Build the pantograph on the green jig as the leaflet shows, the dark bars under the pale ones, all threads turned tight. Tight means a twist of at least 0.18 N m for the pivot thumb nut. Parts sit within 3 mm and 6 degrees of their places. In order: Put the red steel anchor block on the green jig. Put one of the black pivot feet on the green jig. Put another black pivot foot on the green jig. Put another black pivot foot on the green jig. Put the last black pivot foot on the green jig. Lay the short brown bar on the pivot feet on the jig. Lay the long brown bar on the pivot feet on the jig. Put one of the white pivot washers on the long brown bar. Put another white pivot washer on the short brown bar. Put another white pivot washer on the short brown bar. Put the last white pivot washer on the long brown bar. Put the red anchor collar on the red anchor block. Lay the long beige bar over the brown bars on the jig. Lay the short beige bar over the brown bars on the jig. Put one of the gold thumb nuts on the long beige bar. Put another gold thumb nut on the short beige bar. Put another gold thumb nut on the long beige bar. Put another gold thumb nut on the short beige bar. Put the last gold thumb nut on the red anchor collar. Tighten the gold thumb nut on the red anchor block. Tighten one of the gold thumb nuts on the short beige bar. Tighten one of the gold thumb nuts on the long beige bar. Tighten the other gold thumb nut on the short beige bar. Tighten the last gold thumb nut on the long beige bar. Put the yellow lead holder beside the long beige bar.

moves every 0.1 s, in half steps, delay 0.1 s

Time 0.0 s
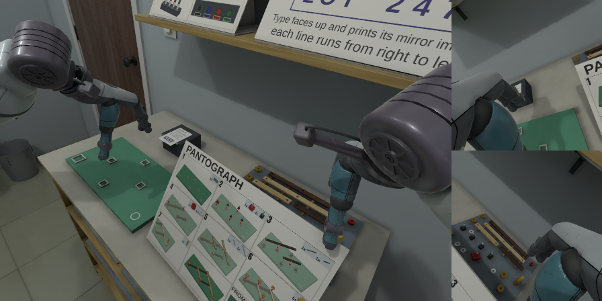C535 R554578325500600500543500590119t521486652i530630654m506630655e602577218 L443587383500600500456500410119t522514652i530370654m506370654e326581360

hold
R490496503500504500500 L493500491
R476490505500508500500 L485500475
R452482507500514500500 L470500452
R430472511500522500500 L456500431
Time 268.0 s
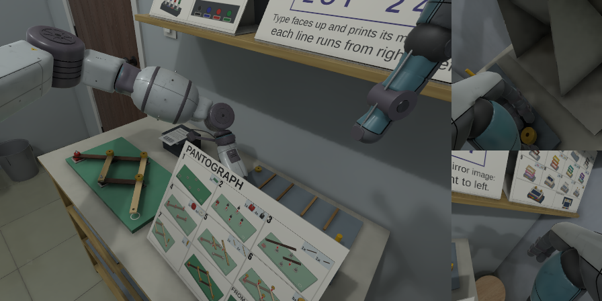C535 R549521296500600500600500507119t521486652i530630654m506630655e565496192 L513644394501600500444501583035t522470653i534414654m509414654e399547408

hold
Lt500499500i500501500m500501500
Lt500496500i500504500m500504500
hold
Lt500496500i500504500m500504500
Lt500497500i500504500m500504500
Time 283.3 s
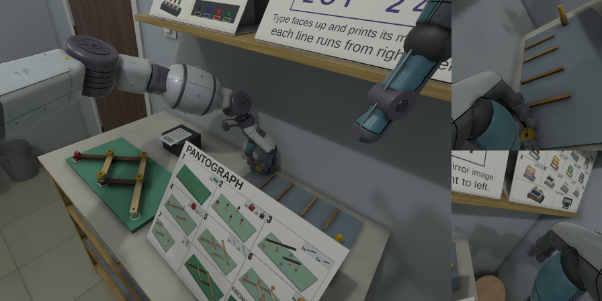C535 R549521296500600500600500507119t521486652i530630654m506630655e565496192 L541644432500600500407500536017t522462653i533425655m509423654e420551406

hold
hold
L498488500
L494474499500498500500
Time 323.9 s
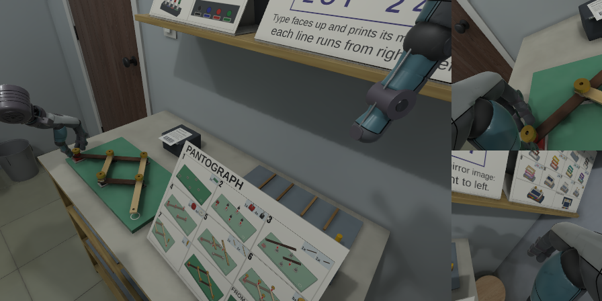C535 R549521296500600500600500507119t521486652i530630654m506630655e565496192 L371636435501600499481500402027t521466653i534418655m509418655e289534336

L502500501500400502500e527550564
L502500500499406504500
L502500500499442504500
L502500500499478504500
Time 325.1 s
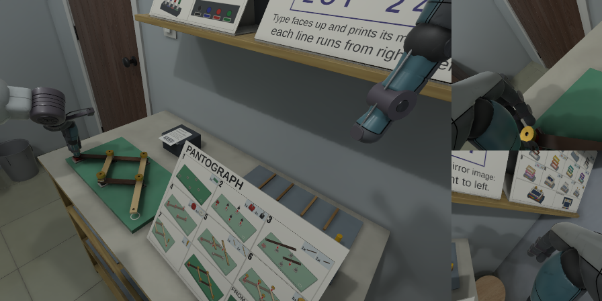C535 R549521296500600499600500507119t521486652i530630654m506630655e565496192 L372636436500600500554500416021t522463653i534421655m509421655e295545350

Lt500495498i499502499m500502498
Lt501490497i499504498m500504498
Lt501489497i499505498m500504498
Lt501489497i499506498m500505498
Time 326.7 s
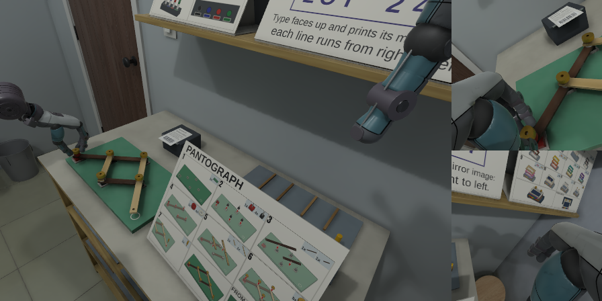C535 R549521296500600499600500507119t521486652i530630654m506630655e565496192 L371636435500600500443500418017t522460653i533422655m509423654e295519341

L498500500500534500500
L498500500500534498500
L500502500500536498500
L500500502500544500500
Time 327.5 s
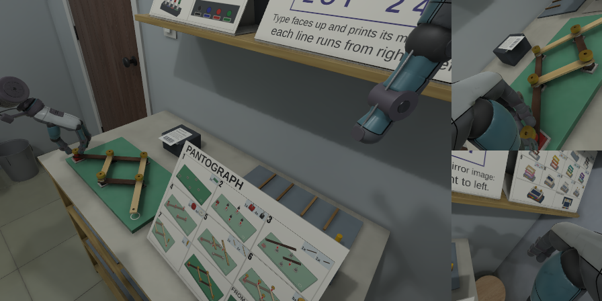C535 R549521296500600500600500507119t521486652i530630654m506630655e565496192 L371636436500600501406501467016t522460653i533423655m509423654e290545339

L500500502498606500500
L500500502499610502500
L501502504499608502500
L502502501497608503500
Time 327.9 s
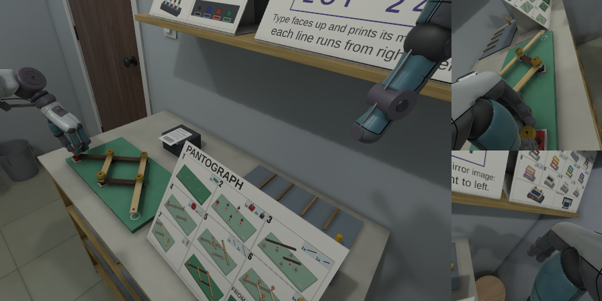C535 R549521296500600500600500507119t521486652i530630654m506630655e565496192 L371636436501600502407501536016t522460653i533422655m509423654e298552354

L502500501497608505500
L502502501499610504500
L500502500499582504500e547502551
L500500500497542505500
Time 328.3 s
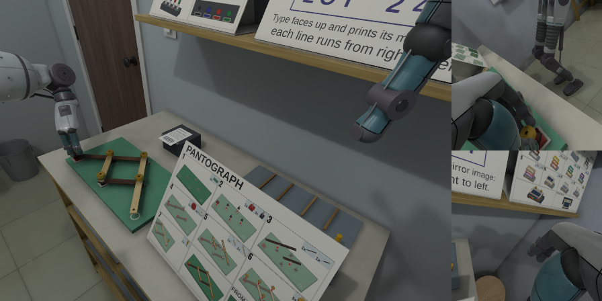C535 R549521296500600499600500507119t521486652i530630654m506630655e565496192 L371636437502600501458500591016t523460653i533422655m509424654e311550371

hold
Lt497489496i499508497m500503499
hold
hold
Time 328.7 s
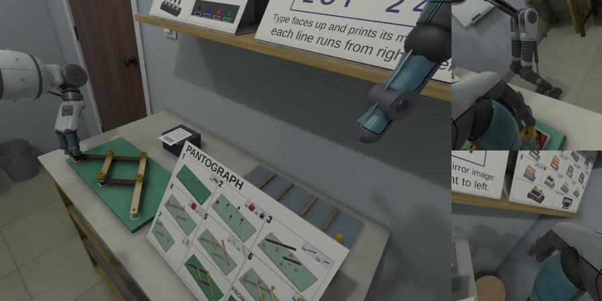C535 R549521296500600499600500507119t521486652i530630654m506630655e565496192 L372636437501600500475500597016t524460653i533422655m509424653e314551374

L498500500500486500500t498492498i499505499
L498500499500468500500t499497500i500502500m500501500
L496500499500438498500t501500500i500499500m500499500
L496500499498412499500t501500500
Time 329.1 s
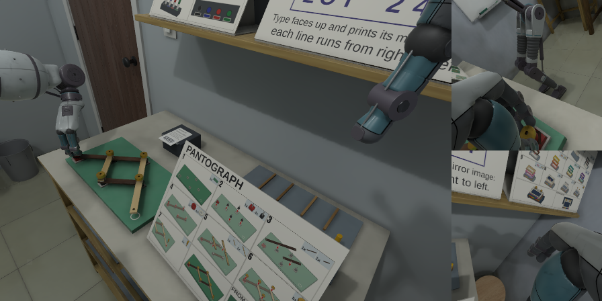C535 R549521296500600499600500507119t521486652i530630654m506630655e565496192 L372636437501600500469500595017t523461653i534422654m509424654e313551373

L496500499497398495500t501500500i500499500m500499500e438508428
L496500499496394493500t500501500i500499500
L495500497498392492500t501503499i500496500m500498499
L495498497500392492500
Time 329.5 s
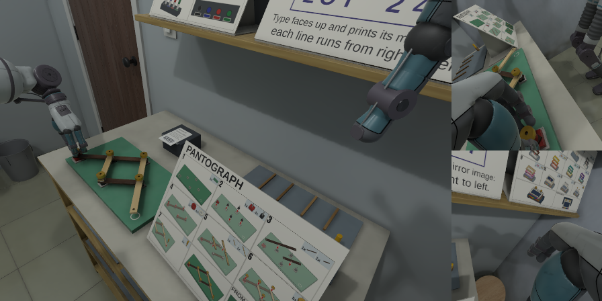C535 R549521296500600500600500507119t521486652i530630654m506630655e565495192 L371636437503600498415503552020t523462653i534421655m509422654e302552360

L497496497502392491500t500502500m500498499
L499496496504400491500m500499500
L501496496504436493500t499501501m500498501
L500496498503474495500
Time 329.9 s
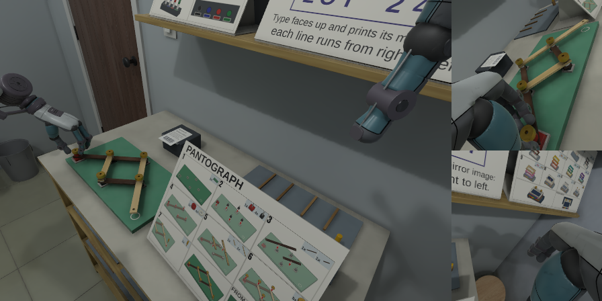C535 R549521296500600500600500507119t521486652i530630654m506630655e565495192 L371636436507600501402507480026t523465653i534418654m509419653e291547341

L500500502t499501500
Lt499501500
Lt499501500
hold
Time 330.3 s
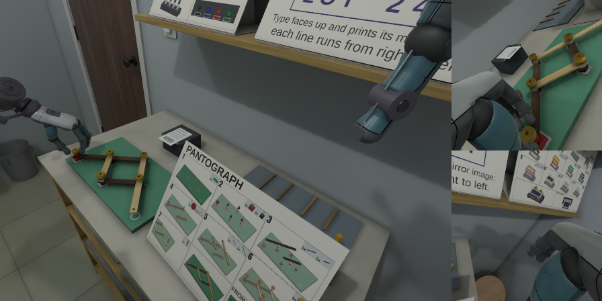C535 R549521296500600499600500507119t521486652i530630654m506630655e565495192 L371636436508600503405509469028t522466653i534418654m509418654e289545338

hold
L500498498
hold
hold
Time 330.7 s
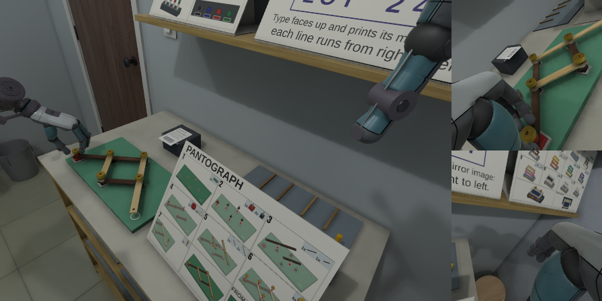C535 R549521296500600500600500507119t521486652i530630654m506630655e565495192 L371636436509600503405509470028t522467653i534418654m509418654e289545338

hold
Lt499498500i500501500m500501500
Lt499495500i500505500m500504500
Lt500492500i500508500m500508500
Lt500496500i500505500m500504500
L500500500t500499500i500499500m500499500
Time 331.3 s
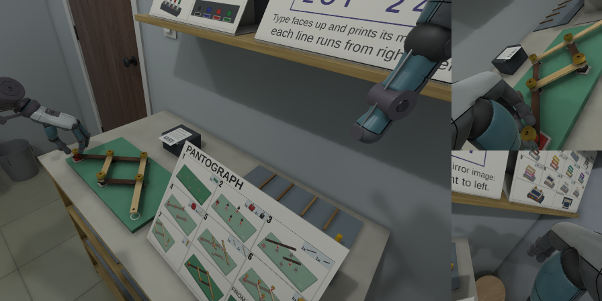C535 R549521296500600500600500507119t521486652i530630654m506630655e565495192 L371636436509600503405509470020t521462653i534422655m509421654e289545338

Lt501489497i499505498m500505498
Lt502477492i498511496m499511495
Lt504469488i497517494m499516493
L500500500500506500500
L500500502500536500500
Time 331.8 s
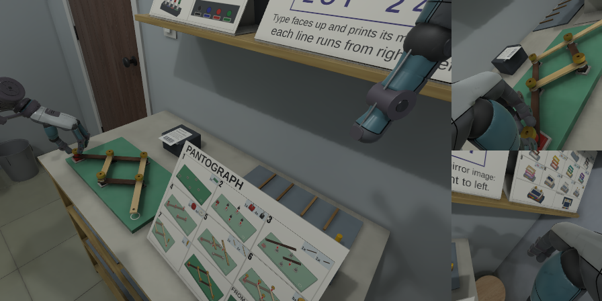C535 R549521296500600500600500507119t521486652i530630654m506630655e565495192 L370636436509600503405509470015t521458652i534423654m509423654e289545338

L501500504500568500500
L501502506500586500500
L501502506498592500500e554526590
L503502505498592500500t498471488i498518494m500511495
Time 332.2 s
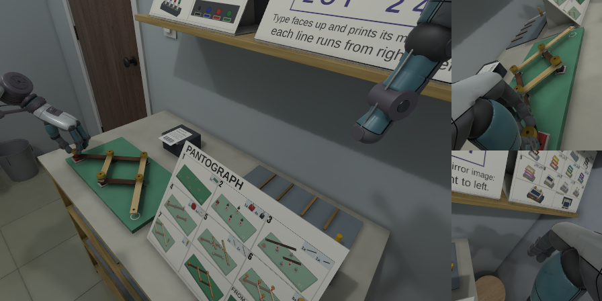C535 R549521296500600500600500507119t521486652i530630654m506630655e565495192 L371636436509600501401509508014t526458653i533422654m508426653e294552347

L503502503499592502500
L505500503499592502500t495472489m500510496
L504502501499586502500
L504500501499556502500
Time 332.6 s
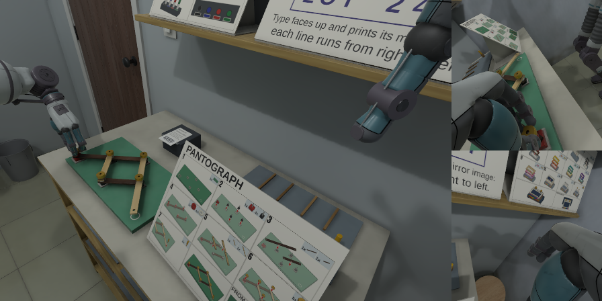C535 R549521296500600500600500507119t521486652i530630654m506630655e565496192 L371636437508600496426509566012t529457652i535422655m508426653e306553365

L502500500499524502500t491473489
hold
Lt489474490m500508497
L500500498499500502500t492481493i497513496m500506497
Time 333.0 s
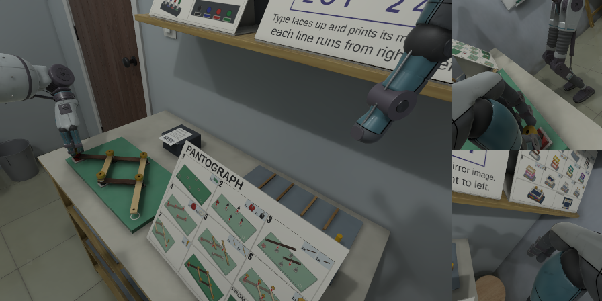C535 R549521296500600499600500507119t521486652i530630654m506630655e565496192 L371636437506600493444509582012t530457652i535422655m508427653e311552371

L500500498500488502500t497493498i499504499m500502499
L500500498500472500500t501500500i500499500m501500500e478508476
L497500497500444498500t500501500m500499500
L495500495500420498500i500499500m500499500
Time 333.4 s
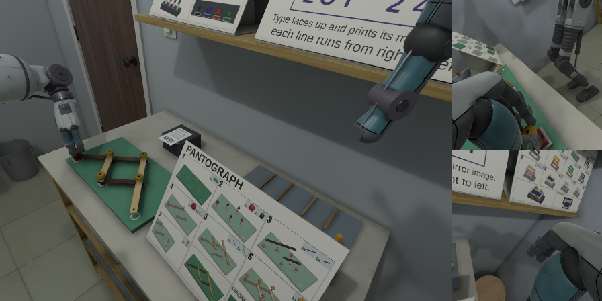C535 R549521296500600499600500507119t521486652i530630654m506630655e565496192 L371636437506600494436508576014t530459653i535421655m508427653e310552369

L494500493500404500500m500499500e429506406
L494500493502402500500t500501500i500497500m500497500
L497498495503400497500t498504500i500496500m500495500
L499498494503406497500t494506500i499498500m501493500
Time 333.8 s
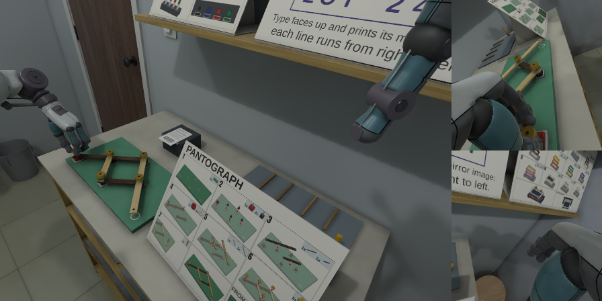C535 R549521296500600499600500507119t521486652i530630654m506630655e565496192 L371636437507600496406508533018t529461653i535420655m508424654e297553353

L499496496503440495500t494505500
L500498498503476495500t495502500m501498501
Lm500500501
L500502502500500500500
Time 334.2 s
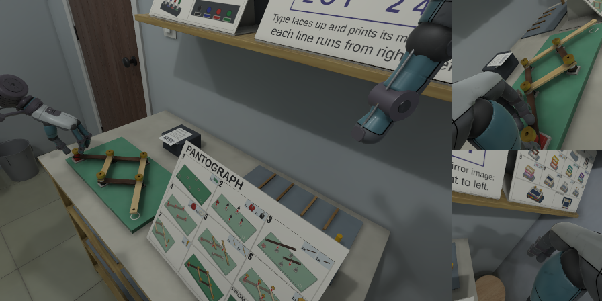C535 R549521296500600500600500507119t521486652i530630654m506630655e565496192 L371635436509600502402509481029t523466653i534417655m509417654e290549340

L500500500t499500500
hold
Lt499499500i500503500m500502500
Lt500496500i500506500m500505500
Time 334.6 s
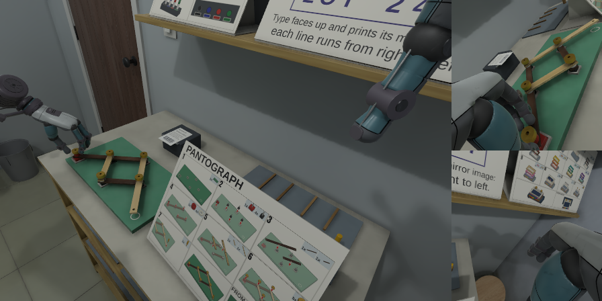C535 R549521296500600499600500507119t521486652i530630654m506630655e565496192 L371635436509600502402509481029t522466653i534417655m509417655e290549340

Lt500492501i500506500m500505500
Lt500491501i500506500m500505500
Lt500496500i500501500m500506500
Lt501490497i499507498m500505498
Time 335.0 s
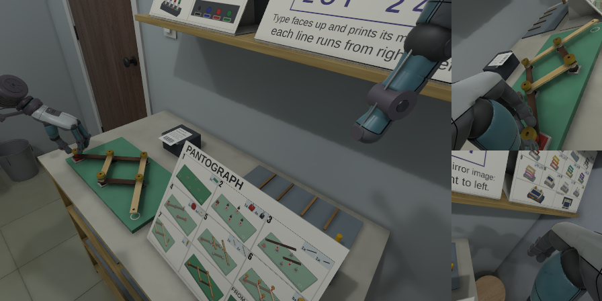C535 R549521296500600500600500507119t521486652i530630654m506630655e565496192 L371635436509600502402509481019t522461654i534423655m509422655e290549340

L500502500500506500500t502480492i498512496m499510495
L500502502500536500500t501484494i498510497m499507496
L501502504500568500500t501486495i498509497
L501502506500586500500t501483494i498510496m500507497
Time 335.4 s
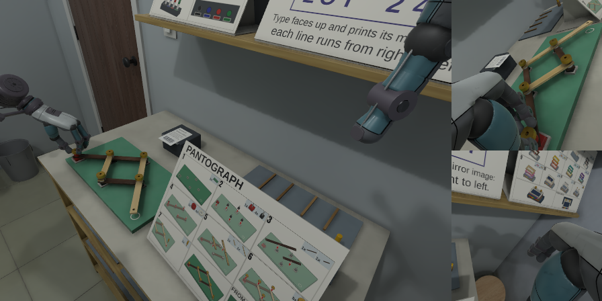C535 R549521296500600500600500507119t521486652i530630654m506630655e565496192 L371635436509600501401509491015t522460653i534424655m508424654e291550342

L501502506498590500500t500478492i498514495m500509496
L503502505499592502500t498473490i497517494m500510496
L505500503499592502500t496473489i497518493m500511495
L504500501499592502500t492473489m500509496
